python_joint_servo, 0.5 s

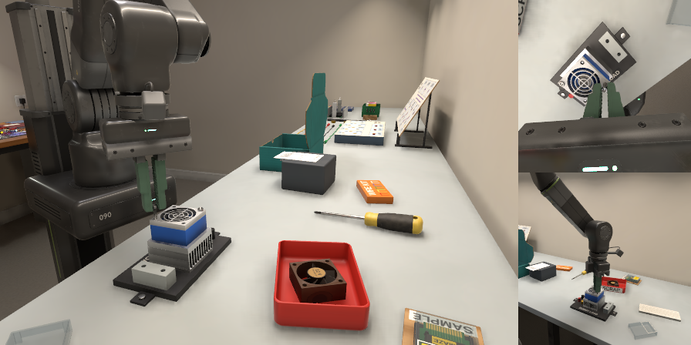R joints 9 30 103 0 47 -168, 448 -125 911, 0 -1 -100, -35 -94 0, 8. Torso joints 438. Camera 853 -383 1089, -60 75 -29, 78 62 -1
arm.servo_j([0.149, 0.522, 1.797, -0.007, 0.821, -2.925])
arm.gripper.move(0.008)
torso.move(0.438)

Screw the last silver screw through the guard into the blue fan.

arm.servo_j([0.150, 0.553, 1.807, -0.007, 0.779, -2.926])
arm.gripper.move(0.000)
